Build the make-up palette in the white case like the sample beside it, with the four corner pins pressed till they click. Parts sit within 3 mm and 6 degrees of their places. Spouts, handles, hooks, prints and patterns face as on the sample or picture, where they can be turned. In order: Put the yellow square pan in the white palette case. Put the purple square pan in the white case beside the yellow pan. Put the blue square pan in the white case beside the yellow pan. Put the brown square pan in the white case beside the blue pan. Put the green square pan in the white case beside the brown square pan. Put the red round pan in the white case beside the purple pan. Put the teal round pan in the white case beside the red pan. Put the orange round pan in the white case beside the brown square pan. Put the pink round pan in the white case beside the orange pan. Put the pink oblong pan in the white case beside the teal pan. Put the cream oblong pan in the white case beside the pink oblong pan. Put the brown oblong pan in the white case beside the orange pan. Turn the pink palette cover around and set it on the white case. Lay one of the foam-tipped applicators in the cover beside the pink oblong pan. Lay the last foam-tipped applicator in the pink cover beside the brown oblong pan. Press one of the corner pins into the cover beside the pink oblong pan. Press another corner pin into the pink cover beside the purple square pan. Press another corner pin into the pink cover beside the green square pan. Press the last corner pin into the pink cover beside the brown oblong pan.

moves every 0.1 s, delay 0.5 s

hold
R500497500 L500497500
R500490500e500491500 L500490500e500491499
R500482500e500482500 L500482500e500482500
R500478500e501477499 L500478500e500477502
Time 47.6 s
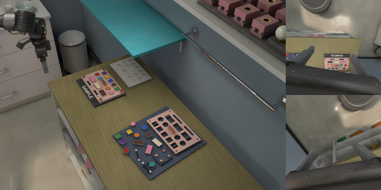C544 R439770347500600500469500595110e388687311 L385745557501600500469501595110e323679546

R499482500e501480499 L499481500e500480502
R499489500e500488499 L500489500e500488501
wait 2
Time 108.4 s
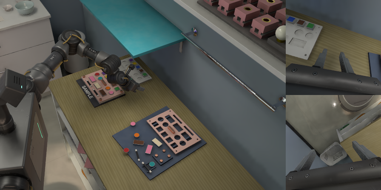C544 R488762339500600500486500599110e432679312 L500809584557570542559500420038e413735590

L491500442500495502500e560461416
L491500442500495501500e552463408
L490499443499496501500e540469404
L490500443499496501500e529475405
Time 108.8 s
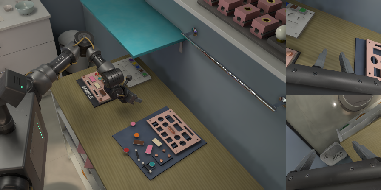C544 R488762339500600500486500599110e432679312 L496810562555571543562499422038e433730578

L490500442499496502500e518482411
L491501441499496502500e511491420
L491502442499496501500e504493424
L491504443499496501500e499497429
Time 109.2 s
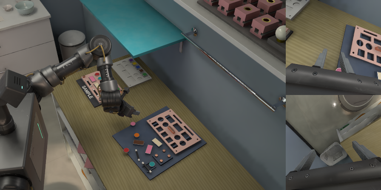C544 R488762339500600500486500599110e431679312 L493809541552572545566500425038e456714547

L491504447499497501500
L492503452499497501500
L495502463499497501500
L496502474499497501500
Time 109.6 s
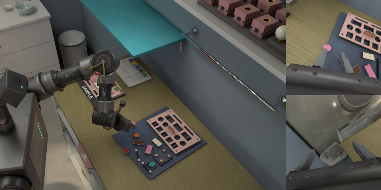C544 R488762339500600500486500599110e432679312 L489809515549573547570500429038e465707511

L498502484
hold
hold
hold
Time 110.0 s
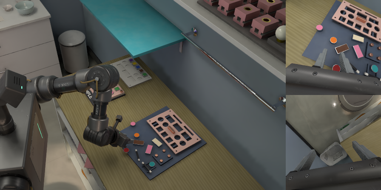C544 R488762339500600500486500599110e432679312 L485811494546574549573500432038e464707487

hold
hold
L499504500
L498509499
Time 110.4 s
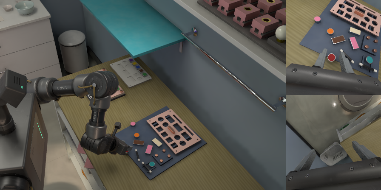C544 R488762339500600500486500599110e431679312 L484812486544575550575500434038e463708481

L498513499
L499513499
L500511500
L500507500
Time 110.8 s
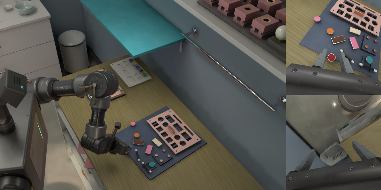C544 R488762339500600500486500599110e431679312 L484812487544575549575500434038e463708482

L500503500
hold
hold
L500500500500500500494
